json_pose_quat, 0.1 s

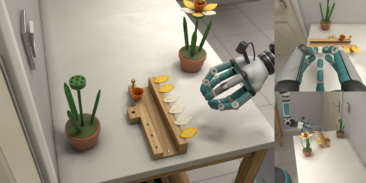R 599 4 123, 87 0 -49, -39 -59 -71, 30, tips 0 -23 147, 22 -7 147, 14 18 147, -13 18 147, -22 -7 147. Base. Camera 945 543 704, -20 -71 -68, -96 27 0
{"arm": {"position": [0.599, 0.004, 0.123], "rotation": [0.229, -0.768, 0.392, -0.453], "gripper": 0.030, "thumb": [0.000, -0.023, 0.147], "index": [0.022, -0.007, 0.147], "middle": [0.014, 0.018, 0.147], "ring": [-0.013, 0.018, 0.147], "little": [-0.022, -0.007, 0.147]}, "base": [0.000, 0.000, 0.000]}

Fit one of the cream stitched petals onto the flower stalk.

{"arm": {"position": [0.608, 0.004, 0.099], "rotation": [0.236, -0.760, 0.388, -0.466], "thumb": [0.000, -0.024, 0.147], "middle": [0.014, 0.019, 0.147], "ring": [-0.013, 0.019, 0.147], "little": [-0.022, -0.008, 0.147]}}
